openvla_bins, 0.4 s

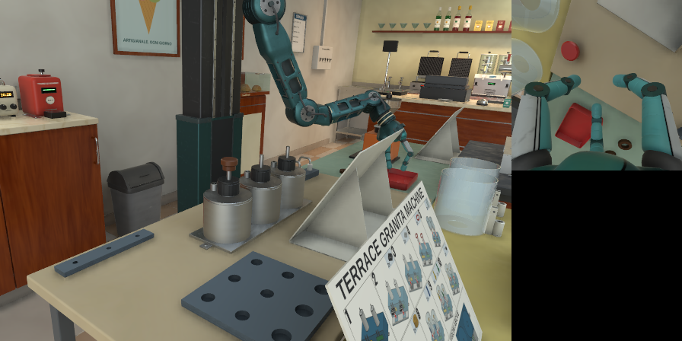R 479 -13 1282, 9 98 18, -81 -3 59, 57, tips 0 -37 152, 32 19 153, -32 18 152. Base. Camera 1246, 5 -95 -29

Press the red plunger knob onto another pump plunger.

166 166 103 128 120 125 98 128 128 128 128 128 128 128 128 128 128 128 128
